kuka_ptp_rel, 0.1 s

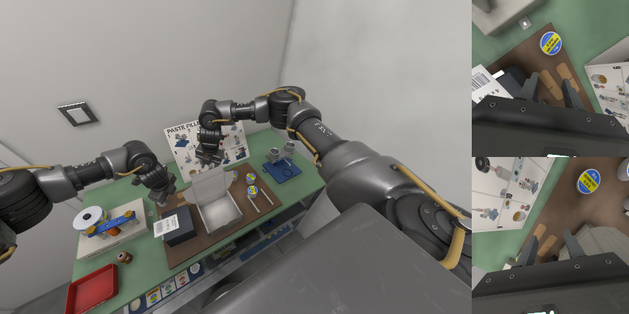R joints 89 22 -100 83 -71 -4 15, 602 -155 160, 14 10 -99, -68 -72 -16, 50. L joints 84 6 -103 80 -71 -16 30, 576 43 112, 23 -3 -97, 70 -69 18, 47. Torso joints 863. Base. Camera 123 -38 711, 62 -33 -71, -47 -88 0

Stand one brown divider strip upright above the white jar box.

R: PTP_REL {A1 -1.04, A2 -1.99, A3 0.03, A4 -3.68, A5 -0.08, A6 0.44, A7 2.48}
R: GRIP(47.3)
L: PTP_REL {A1 -0.78, A2 -1.01, A3 0.69, A4 -2.38, A5 -0.94, A6 0.44, A7 2.77}
